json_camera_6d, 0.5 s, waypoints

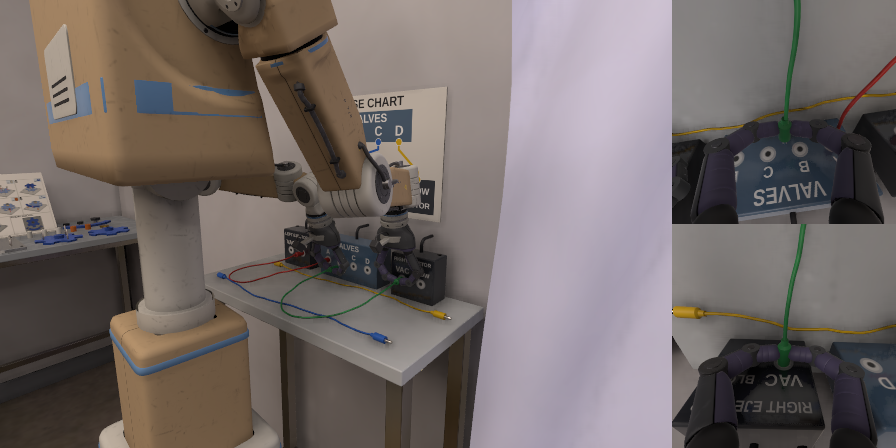R 143 139 896, 11 94 32, -74 -13 66, 6, tips 0 -11 128, 0 11 129. L -7 121 985, 19 85 49, -69 -23 68, 7, tips 0 13 129, 0 -11 130. Base. Camera 1257, 0 -98 -21
{"right": {"position": [0.143, 0.139, 0.896], "rotation": [-0.663, 0.310, -0.682, -0.740, -0.134, 0.659], "gripper": 0.006, "thumb": [0.000, -0.011, 0.128], "index": [0.000, 0.011, 0.129]}, "left": {"position": [-0.007, 0.121, 0.985], "rotation": [-0.695, 0.466, -0.547, -0.694, -0.235, 0.681], "gripper": 0.007, "thumb": [0.000, 0.013, 0.129], "index": [0.000, -0.011, 0.130]}, "base": [0.000, 0.000, 0.000]}

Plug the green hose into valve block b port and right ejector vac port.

{"right": {"position": [0.147, 0.137, 0.902], "rotation": [-0.666, 0.311, -0.679, -0.738, -0.138, 0.660], "gripper": 0.000, "thumb": [0.000, 0.004, 0.118], "index": [0.000, -0.013, 0.111]}, "left": {"position": [-0.013, 0.111, 1.001], "rotation": [-0.641, 0.441, -0.628, -0.761, -0.258, 0.595], "gripper": 0.000, "thumb": [0.000, 0.005, 0.125], "index": [0.000, 0.003, 0.122]}, "base": [0.000, 0.000, 0.000]}
